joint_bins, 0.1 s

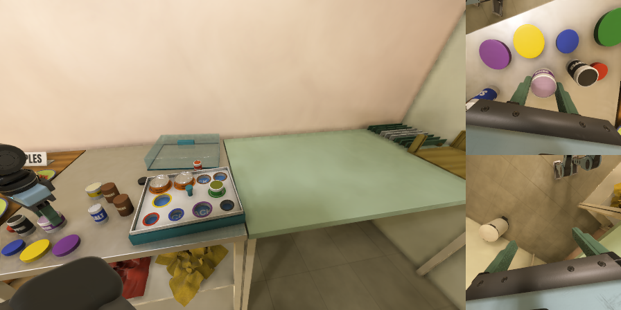R joints 38 126 25 112 136 -101 33, 340 -369 337, 0 0 -100, 0 100 0, 110. L joints 124 121 -93 106 88 -89 -5, 218 661 40, 0 0 -100, -16 99 0, 47. Torso joints 349. Base. Head 30 32. Camera 211 44 451, 74 42 -53, 49 -87 0

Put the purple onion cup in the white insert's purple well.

128 128 128 128 128 128 128 255 129 128 133 129 129 122 129 104 128 128 128 128 128 128
